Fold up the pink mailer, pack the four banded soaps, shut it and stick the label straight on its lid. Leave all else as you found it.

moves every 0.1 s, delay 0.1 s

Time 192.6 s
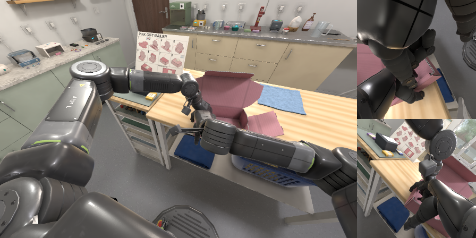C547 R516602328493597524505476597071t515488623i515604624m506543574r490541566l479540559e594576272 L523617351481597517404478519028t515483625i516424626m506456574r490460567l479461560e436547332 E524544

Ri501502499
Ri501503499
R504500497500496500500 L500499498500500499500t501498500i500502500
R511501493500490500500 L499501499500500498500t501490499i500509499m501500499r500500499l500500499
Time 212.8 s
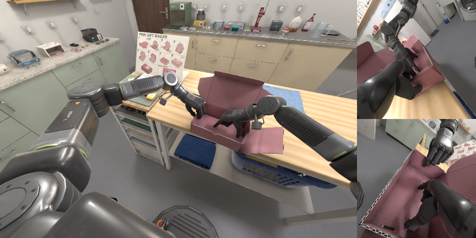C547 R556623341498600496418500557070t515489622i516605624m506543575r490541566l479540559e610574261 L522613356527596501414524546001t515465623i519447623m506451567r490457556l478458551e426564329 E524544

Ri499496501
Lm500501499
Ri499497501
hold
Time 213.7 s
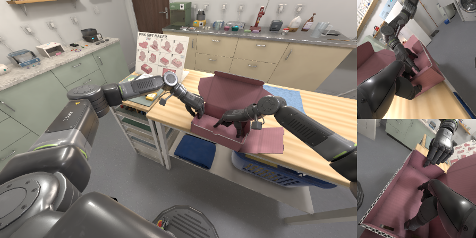C547 R555623341497600496418500557070t515489622i516604624m506543575r490541566l479540559e610574261 L521613356528596501415525546000t515465623i517446623m506454565r490457556l478458551e425564328 E524544

Ri499500500 L497500499t504482493i501509496m500501498
L498504499t504483494
Ri499500500 L499508499500501500500t505483494i502512496
Ri499500500 L500512499t505485495
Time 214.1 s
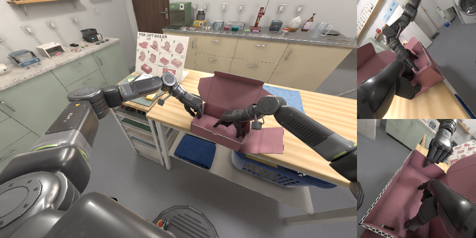C547 R555623341497600496417500557070t515489622i515605624m506543575r490541566l479540559e609574261 L521613356531595499416528547000t515463623i516443624m506454563r490457556l478458551e425566328 E524544

L499515499i502512496
L499516499
Rt504503501 Lt502486495
L499515499
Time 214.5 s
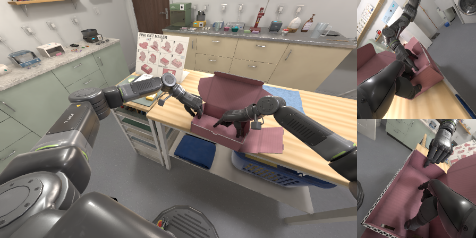C547 R556623341498600496417500556070t514490622i515606624m506543575r490541566l479540559e609574262 L521614357532595499417528548000t515463623i516444624m506454562r490457556l478458551e425567329 E524544

hold
hold
Rt505503501 L499516499t502489497i502509497
L499518499t502492498i501507498
Lt502493498i501505498
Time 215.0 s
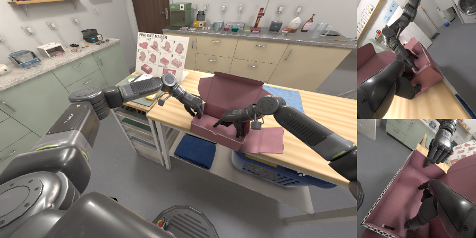C547 R556623341498600496417500556070t514489623i515606624m506543575r490541566l479540559e609574262 L521614357532595499417528548000t514463623i516444624m506453562r490457556l478458551e425567329 E524544

Ri501499500 Lt501494499i500504499
Rt506503501 L499518499t501495499
Lt501496499i500503499m500502501
Ri501500500 Lm500502502
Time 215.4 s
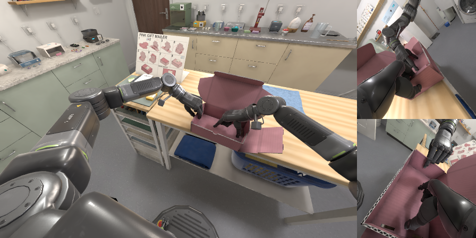C547 R556623341498600496417500556069t514490623i515605624m506543575r490541566l479540559e609574262 L521614357532595499417528548001t514463623i516443624m506453562r490457556l478458551e425567329 E524544

Rt506503501 L499518499t501496499r500500501l501501501
Li500502499m500502503
hold
Rt506503501i500501500 Lm500502503r500501501
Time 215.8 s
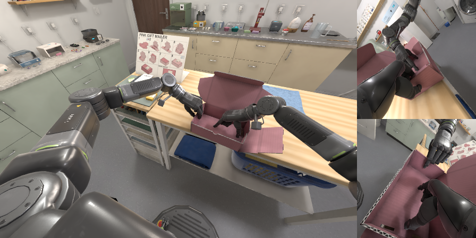C547 R556623342498600497417500556070t515489623i515604624m506543575r490541566l479540559e609574262 L521614357532595499417529548001t514464623i516443624m506453562r490457557l478459552e425567329 E524544

hold
Rt506502500 Lt501497500m500502503l500500501
Ri500501500 Lt502494499i501505499m500502503r500500501
Lt502484495i502514495m500502504l500500501
Rt507502501 Lt504474489i505524489m500502503
